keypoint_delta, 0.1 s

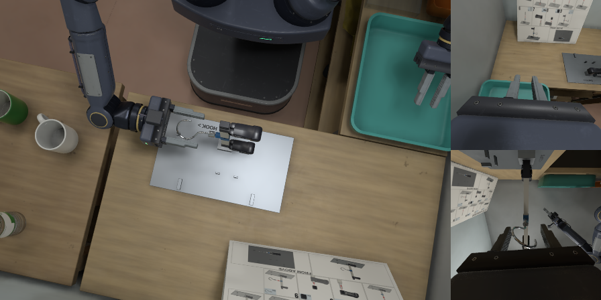R -72 940 165, 98 0 -21, 21 10 97, 62. L 441 867 219, -16 64 -75, -98 1 21, 24. Base. Camera 1104, 0 99 12, 100 0 0

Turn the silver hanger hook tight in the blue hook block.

R500500500508503540491495462 L500500500 B500500500
